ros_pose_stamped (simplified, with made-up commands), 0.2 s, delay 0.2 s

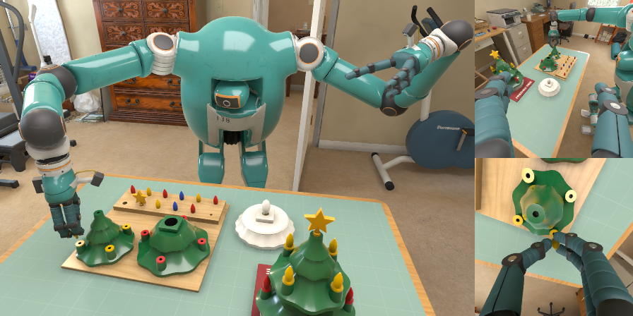R 577 -390 91, 1 1 -100, 99 16 1, 2, tips 0 -11 146, 12 7 147, -12 10 147. L 428 290 365, 19 -89 -40, -98 -19 -4, 126, tips 0 75 145, 12 -74 147, -12 -74 147. Base. Camera 1129 -82 553, -87 8 -48, 8 100 1
right_pose: {position: {x: 0.5765, y: -0.3897, z: 0.0912}, orientation: {x: 0.647, y: 0.763, z: 0.007, w: 0.001}}
right_gripper: {position: 0.0023}
right_thumb: {thumb_x: 0.0000, thumb_y: -0.0109, thumb_z: 0.1457}
right_index: {index_x: 0.0115, index_y: 0.0074, index_z: 0.1467}
right_middle: {middle_x: -0.0115, middle_y: 0.0096, middle_z: 0.1472}
left_pose: {position: {x: 0.4283, y: 0.2900, z: 0.3647}, orientation: {x: 0.639, y: -0.543, z: 0.431, w: 0.334}}
left_gripper: {position: 0.1261}
left_thumb: {thumb_x: 0.0000, thumb_y: 0.0752, thumb_z: 0.1454}
left_index: {index_x: 0.0115, index_y: -0.0741, index_z: 0.1465}
left_middle: {middle_x: -0.0115, middle_y: -0.0741, middle_z: 0.1465}
base: {forward: 0.0000, left: 0.0000, turn_left: 0.000}

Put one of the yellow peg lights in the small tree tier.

right_pose: {position: {x: 0.5764, y: -0.3901, z: 0.0706}, orientation: {x: 0.647, y: 0.763, z: 0.007, w: 0.001}}
right_gripper: {position: 0.0006}
right_thumb: {thumb_x: 0.0000, thumb_y: -0.0070, thumb_z: 0.1436}
right_index: {index_x: 0.0115, index_y: 0.0055, index_z: 0.1461}
right_middle: {middle_x: -0.0115, middle_y: 0.0048, middle_z: 0.1453}
